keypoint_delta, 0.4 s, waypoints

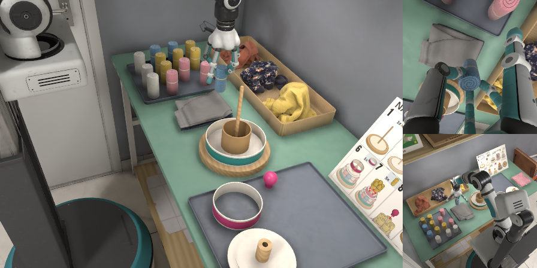R 92 620 1097, 0 100 1, 99 0 -16, 38, tips 0 -26 146, 100 -32 140, 16 22 146, -17 23 146, -100 -32 140. Base. Camera 1574, 2 65 76, 100 -3 0

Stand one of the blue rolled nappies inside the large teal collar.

R593458392516501485487500513t500505498i502499499m497496498r503496498l498499499 B500500500
